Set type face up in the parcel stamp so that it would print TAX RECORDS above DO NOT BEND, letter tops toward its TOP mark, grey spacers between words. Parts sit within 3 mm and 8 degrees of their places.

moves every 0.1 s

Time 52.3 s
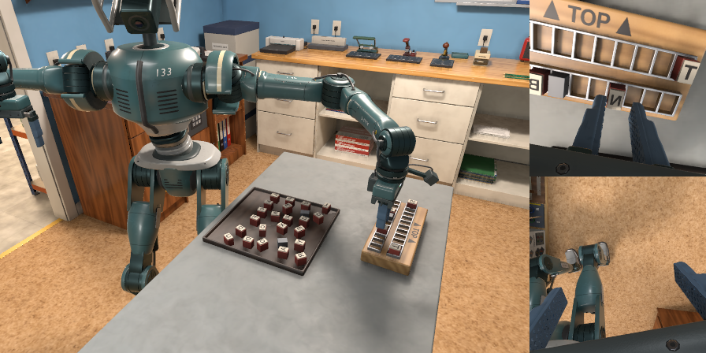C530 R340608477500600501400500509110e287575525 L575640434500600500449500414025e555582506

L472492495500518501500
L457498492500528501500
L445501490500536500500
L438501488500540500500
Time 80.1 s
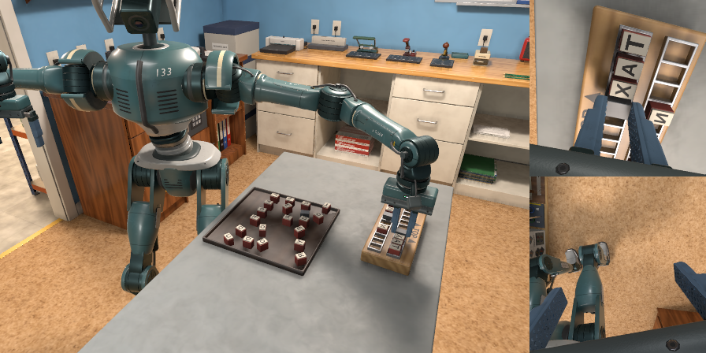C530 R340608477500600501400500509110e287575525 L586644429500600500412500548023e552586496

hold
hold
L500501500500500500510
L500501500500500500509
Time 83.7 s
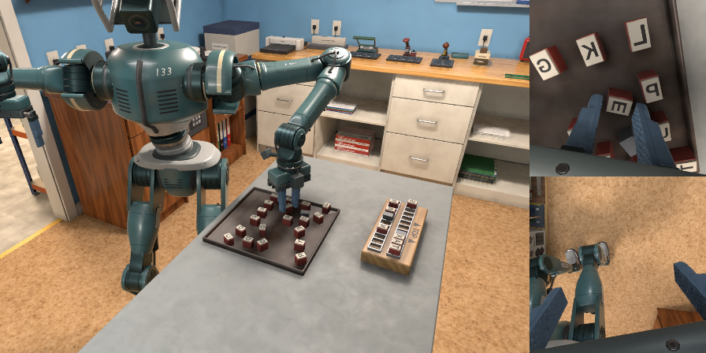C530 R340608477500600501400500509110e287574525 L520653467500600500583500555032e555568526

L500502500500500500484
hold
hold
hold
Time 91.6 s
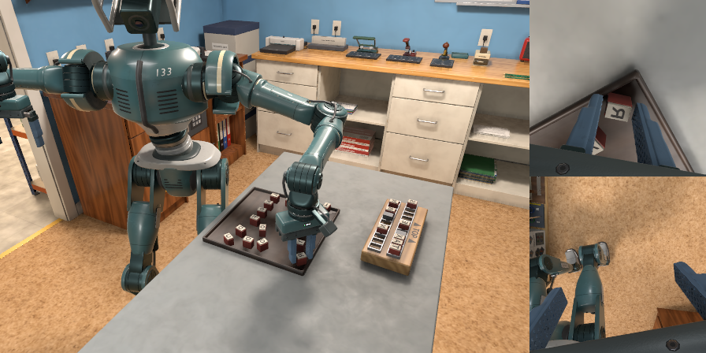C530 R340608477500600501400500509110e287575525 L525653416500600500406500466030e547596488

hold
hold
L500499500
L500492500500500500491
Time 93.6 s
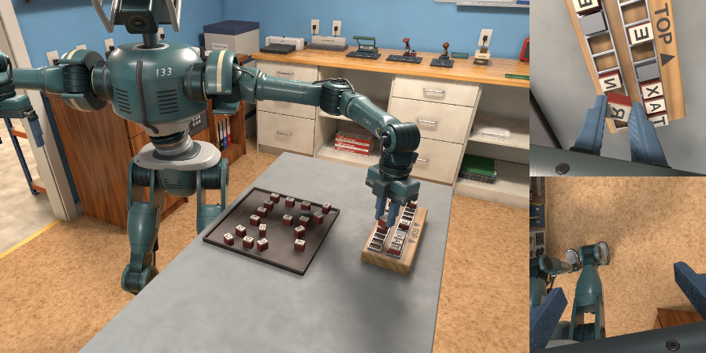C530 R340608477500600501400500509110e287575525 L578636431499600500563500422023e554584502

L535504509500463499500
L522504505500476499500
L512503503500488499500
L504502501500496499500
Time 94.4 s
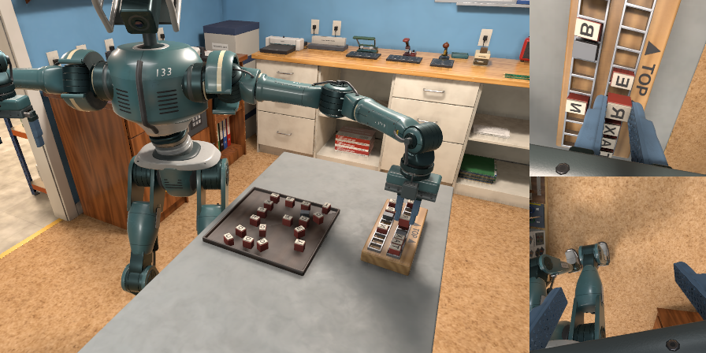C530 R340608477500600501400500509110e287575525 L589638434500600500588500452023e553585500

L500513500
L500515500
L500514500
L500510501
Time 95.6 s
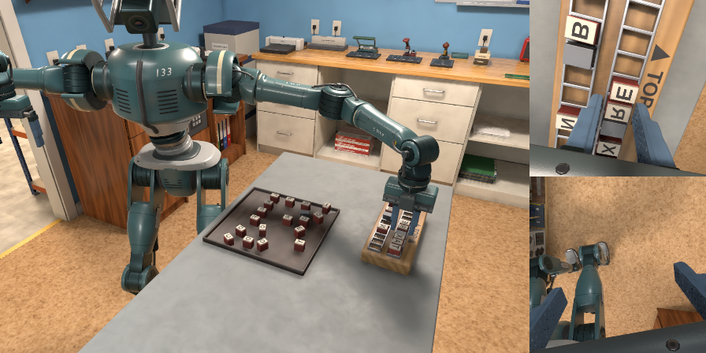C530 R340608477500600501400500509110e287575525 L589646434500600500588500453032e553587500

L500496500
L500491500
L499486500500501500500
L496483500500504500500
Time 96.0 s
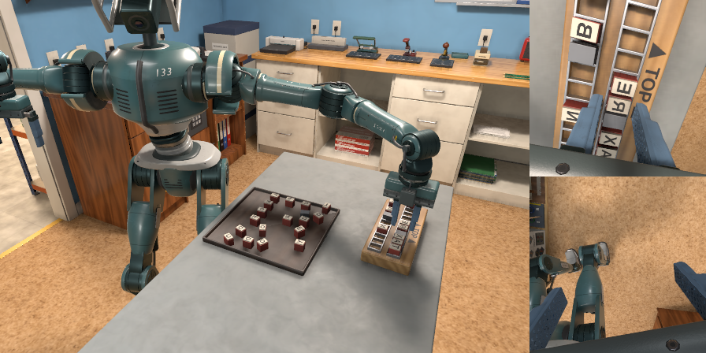C530 R340608477500600501400500509110e287575525 L588642434500600500587500451032e553586500

L488486500500512500500
L476492500500523500500
L464498500500534501500
L455500501501544501500
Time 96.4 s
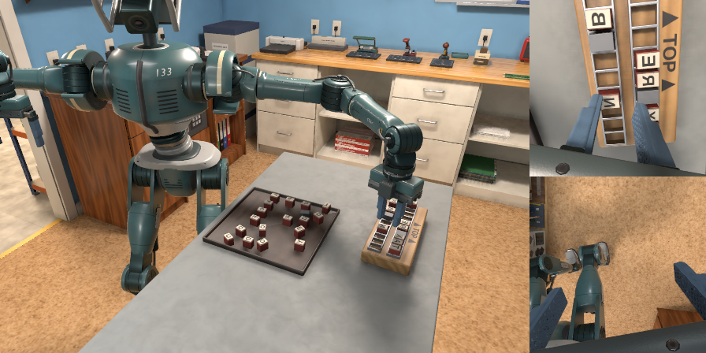C530 R340608477500600501400500509110e287575525 L577639434500600500562500422032e555583505

L450500501501549501500
L447500501500551501500
L446501501500552501500
L447501501500552501500
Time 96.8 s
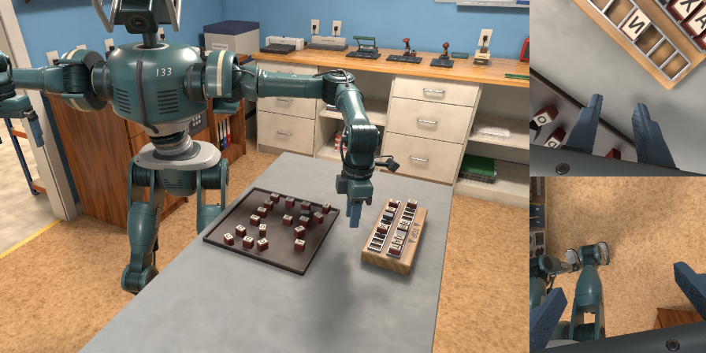C530 R340608477500600501400500509110e287575525 L554639434501600500491500400032e555580509

L446500500501552501500
L447499500501552501500
L447500500500552502500
L446500501500552502500
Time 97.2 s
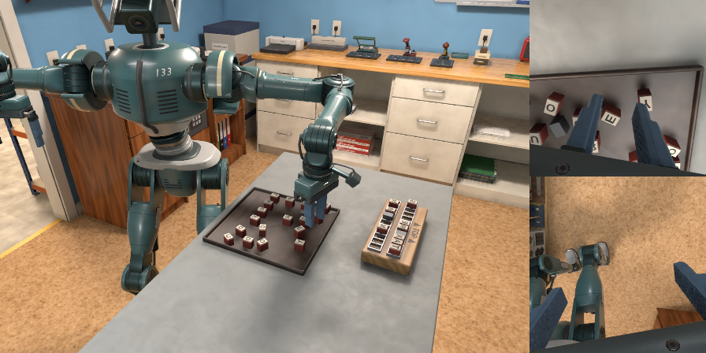C530 R340608477500600501400500509110e287575525 L532639434500600500424500435032e555582506

L446500500500552501500e496510482
L447500500501552501500
L448500500501551501500
L446501501500552501500
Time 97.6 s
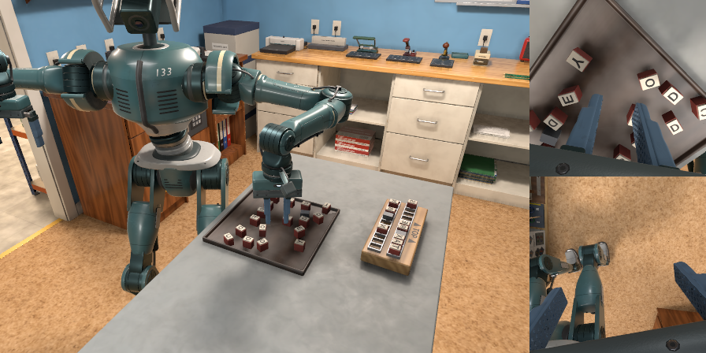C530 R340608477500600501400500509110e287575525 L509639434500600500400500506032e552588497

L447500501500551501500
L448501501500550501500
L452506501500546501500
L459514501500540500500
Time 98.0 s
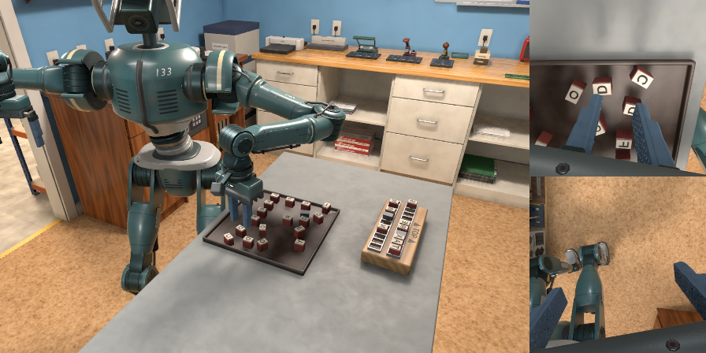C530 R340608477500600501400500509110e287575525 L487641434500600500428500570032e545595484

L470516501500529500500
L483513500500517501500
L493507500500507501500
L498503500
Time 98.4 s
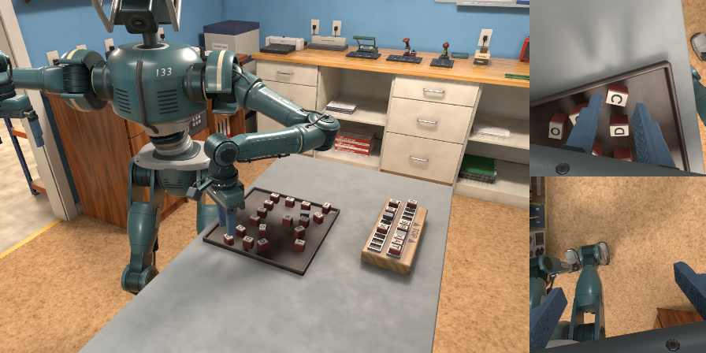C530 R340608477500600501400500508110e287575525 L481645434500600500446500584032e541600479

L500501500500500500500
hold
hold
L501504500
L501509500
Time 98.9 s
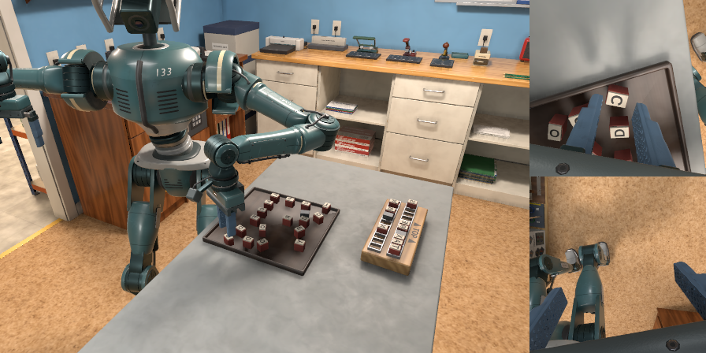C530 R340608477500600501400500509110e287575525 L481647434500600500446500584032e541600479

L501513500
L500515500
L500512500
L500508500
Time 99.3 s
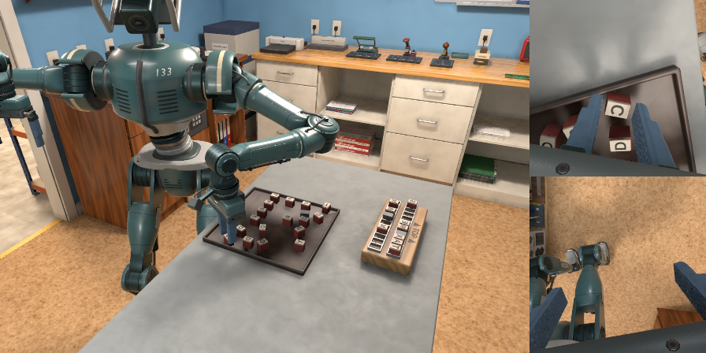C530 R340608477500600501400500509110e287575525 L481652434500600500446500584032e541602480

L500504500
L500502500500500500484
hold
hold
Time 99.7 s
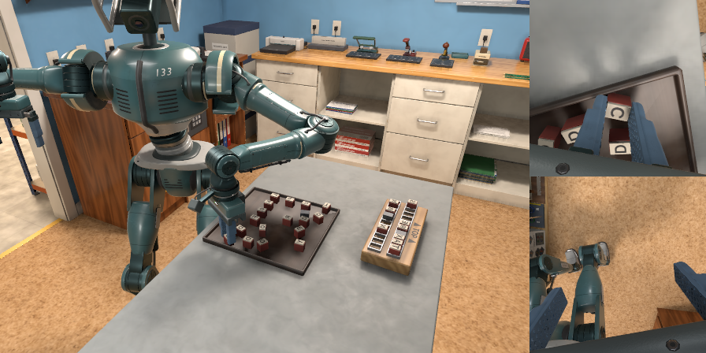C530 R340608477500600501400500509110e287575525 L481653434500600500446500584023e541602480

hold
L500499500
L500493500500500500492
L500484500
L500471499
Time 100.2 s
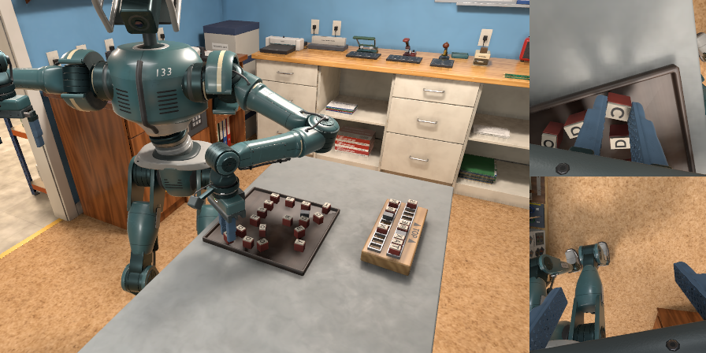C530 R340608477500600501400500509110e287575525 L481649434500600500446500584023e541601479

L501463500
L506468500500499500500
L515480501501498500500
L531491502501496500500
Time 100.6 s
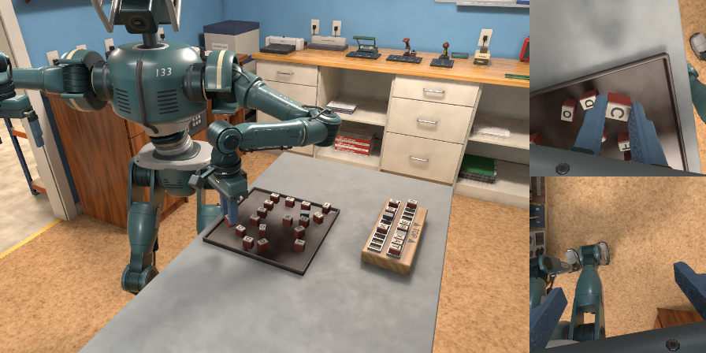C530 R340608477500600501400500509110e287575525 L484637434500600500444500583023e542596480

L546497503500494500500
L558500504500492500500
L566500505500492500500
L568500505500492499500
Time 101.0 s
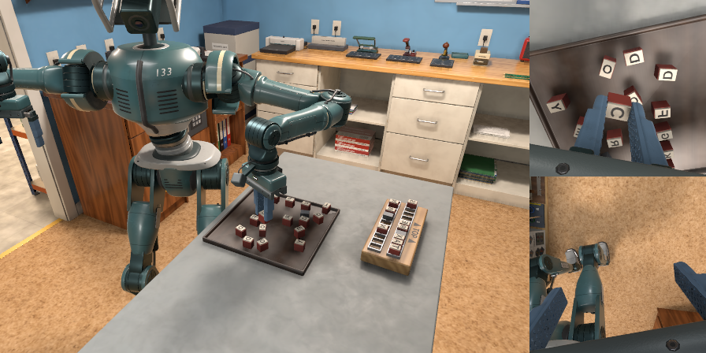C530 R340608477500600501400500508110e287575525 L507636436500600500436500577023e552588496

L568500505500491499500
L567500504500491500500
L569500504500491500500
L568500505500492499500
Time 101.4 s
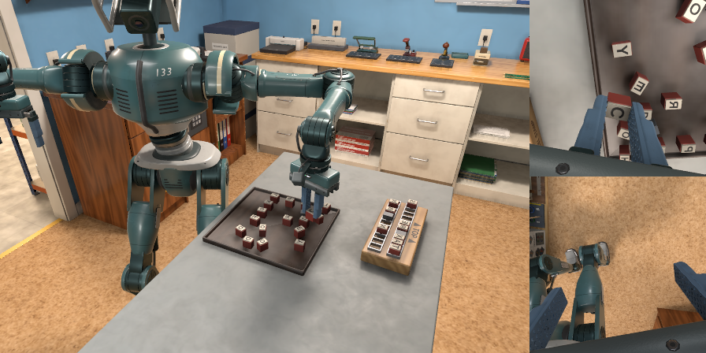C530 R340608477500600501400500509110e287575525 L536636438499600500427500568023e556578511

L568500505500492499500
L567500505500491499500
L567500504500491499500
L568500504500492499500
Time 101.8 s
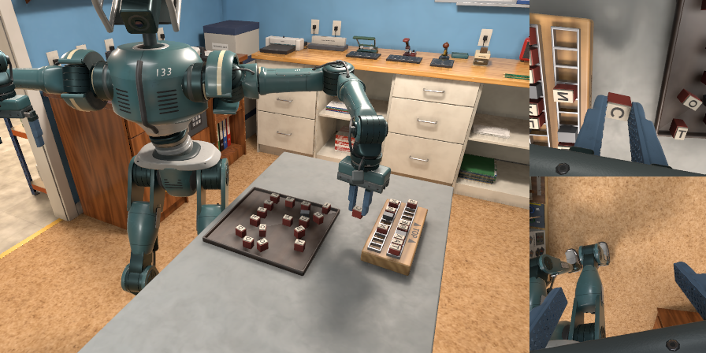C530 R340608477500600501400500509110e287575525 L566636441500600500418500558023e556575515

L565501504500492500500
L556503504500493500500
L545505503500494499500
L528505501500496499500
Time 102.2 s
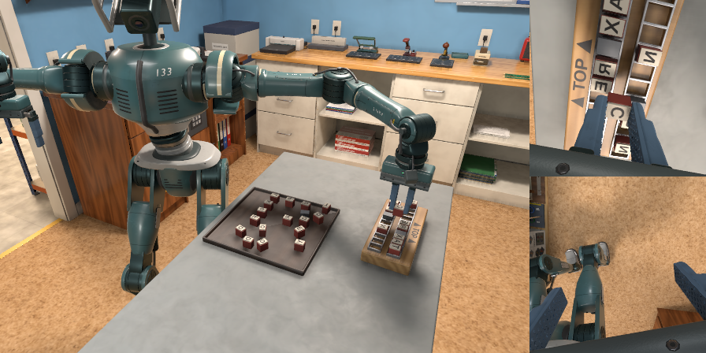C530 R340608477500600501400500509110e287575525 L590637443499600500413500549023e555579509

L514504500
L505502499
hold
hold
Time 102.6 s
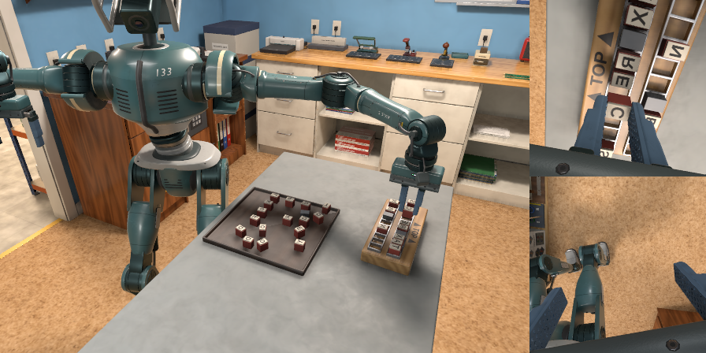C530 R340608477500600501400500509110e287575525 L594638443500600500412500548023e555581507

hold
hold
L500507500
L500513501500501500500
L500516501
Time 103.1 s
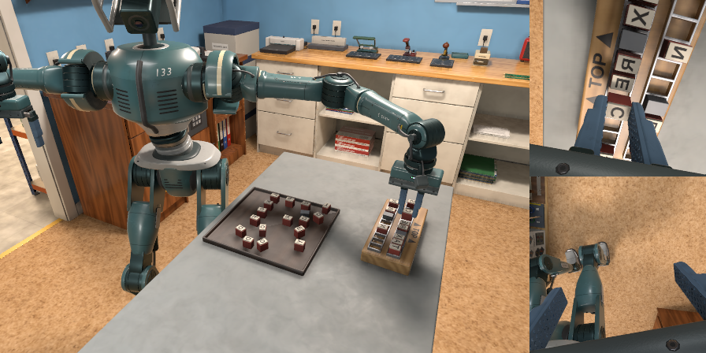C530 R340608477500600501400500509110e287575525 L594641443500600500412500548023e555582507

L500513500
L500510500
L500507500
L500504500
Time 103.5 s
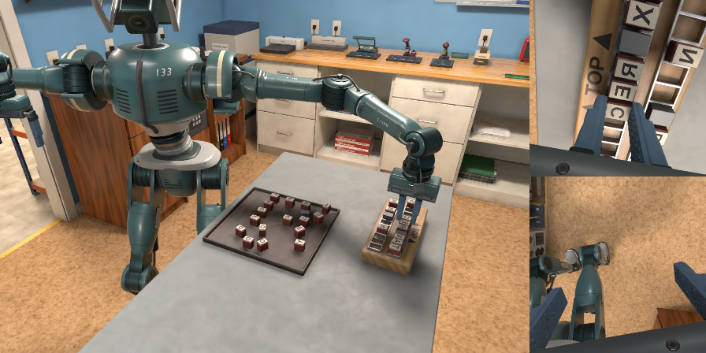C530 R340608477500600501400500509110e287575525 L594645443500600500413500548023e555582507

hold
hold
L500502500501500500510
L500502500501500500509
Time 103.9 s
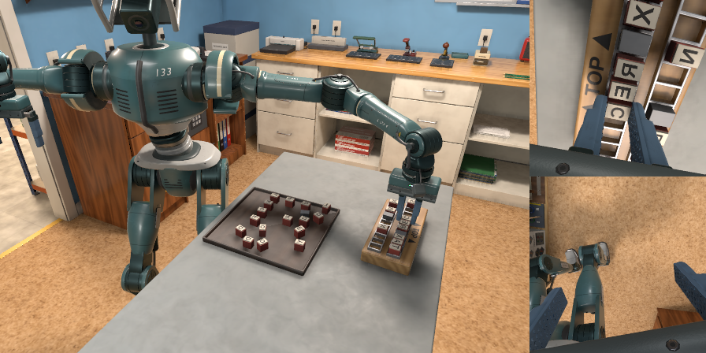C530 R340608477500600501400500509110e287575525 L594646443500600500413500548028e555582506

hold
hold
L499498500
L500494500
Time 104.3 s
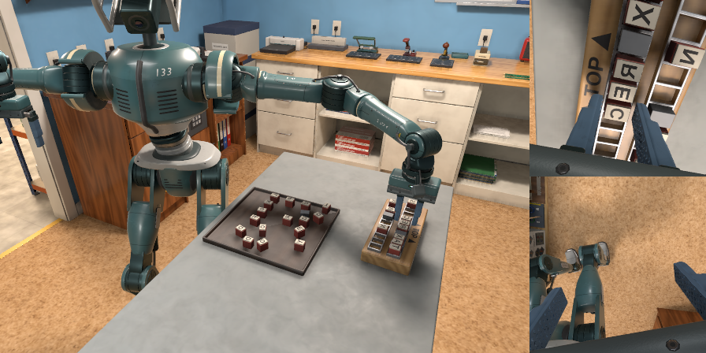C530 R340608477500600501400500509110e287575525 L594645443500600501413500548032e555583506

L500488500
L497483499500499500500
L491483498500497500500
L478489497500492500500
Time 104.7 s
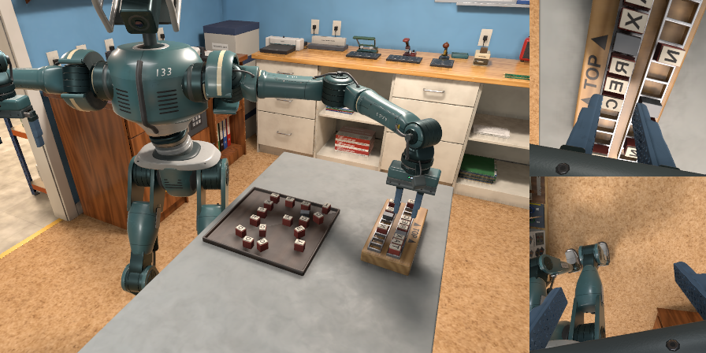C530 R340608477500600501400500509110e287575525 L591639442500600500411500545032e555581508

L463496495499487500500
L449500493500483500500
L439501492500479500500
L435501490500477500500
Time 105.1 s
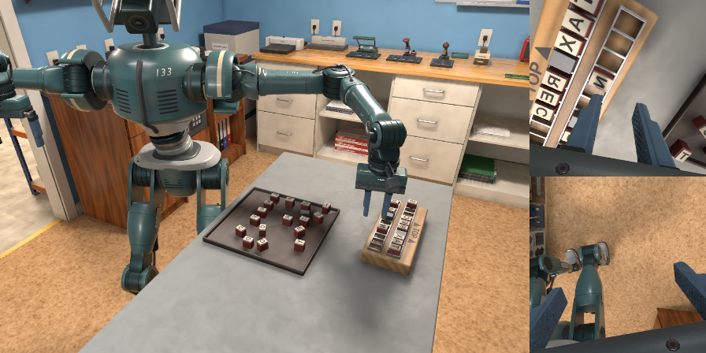C530 R340608477500600501400500509110e287575525 L568639439500600500402500520032e556577512

L434500491500477500500
L435500491500477500500
L434500490500477500500
L434500490500477500500
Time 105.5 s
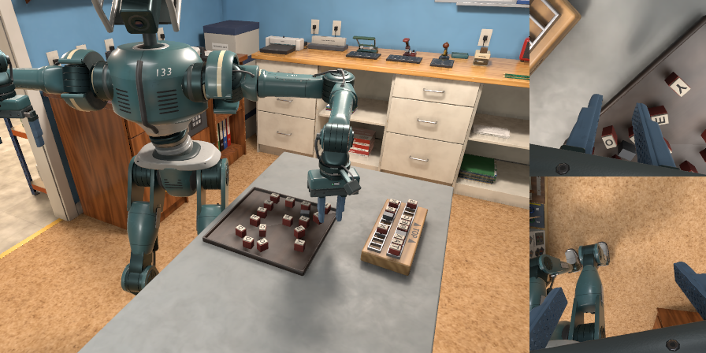C530 R340608477500600501400500509110e287575525 L541639435501600500401501487032e555580509

L434500490499477500500e495517475
L433501490499477500500e492517470
L436503490500477501500
L444510492500480501500
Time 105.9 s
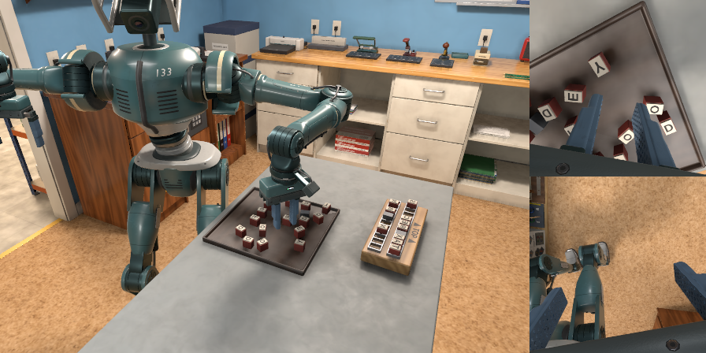C530 R340608477500600501400500509110e287575525 L513640430500600500411500455032e552587497

L454516494500484500500
L471515497500489500500
L485510498
L495505499500498501500
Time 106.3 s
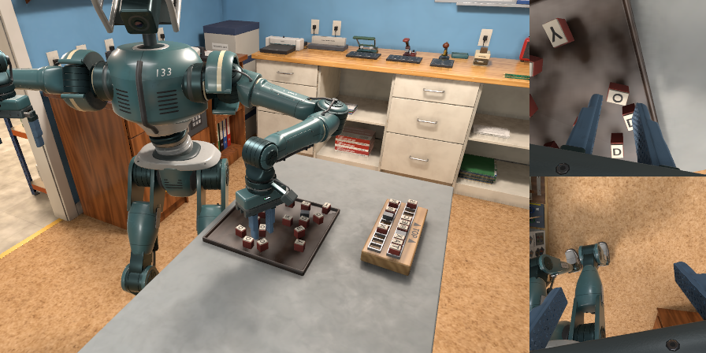C530 R340608477500600501400500509110e287575525 L502645429500600500417500444032e548593489

hold
hold
hold
L501505500
L502510500500501500500
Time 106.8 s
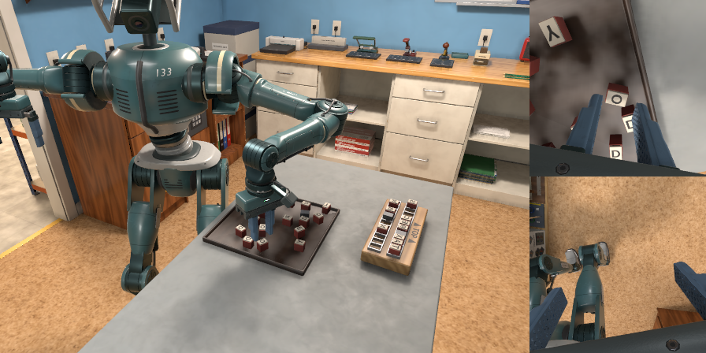C530 R340608477500600501400500509110e287575525 L502647429500600500417500444032e548594489

L501514501
L500515500
L500513500
L500508500
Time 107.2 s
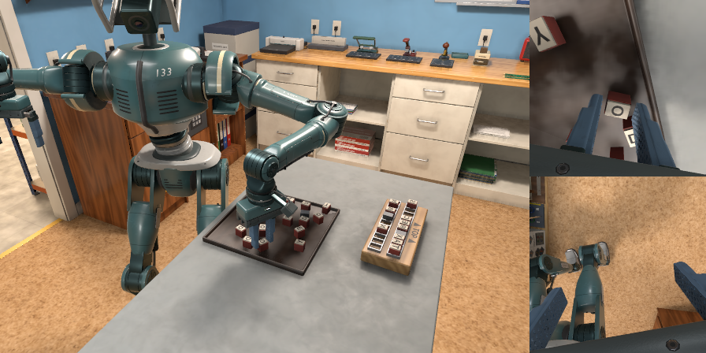C530 R340608477500600501400500509110e287575525 L503652429500600500417500444032e548595489

L500504500
L500502500500500500484
hold
hold
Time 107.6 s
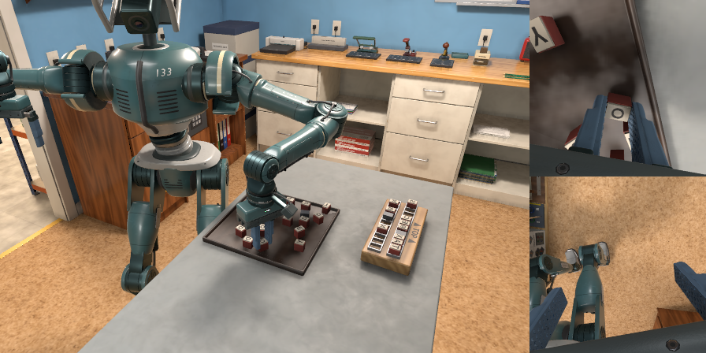C530 R340608477500600501400500509110e287575525 L503653429500600500417500444023e548596489

hold
L500498500
L500492500500500500491
L500484500
L500471500
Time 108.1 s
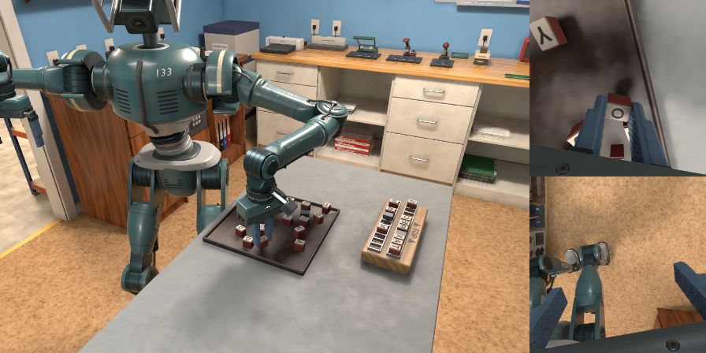C530 R340608477500600501400500509110e287575525 L503649429500600500417500444023e548595489

L501463499
L506469501500502500500
L514481503500505500500
L530490505500510500500
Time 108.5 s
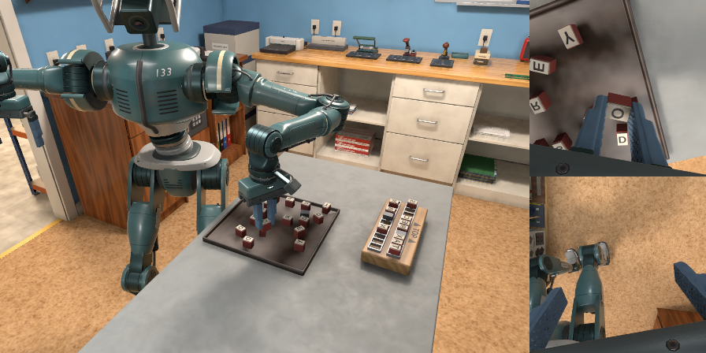C530 R340608477500600501400500509110e287575525 L505637430500600500415500447023e549591490

L544497508501514500500
L556500511500518500500
L562500512500521500500
L565500512500522500500
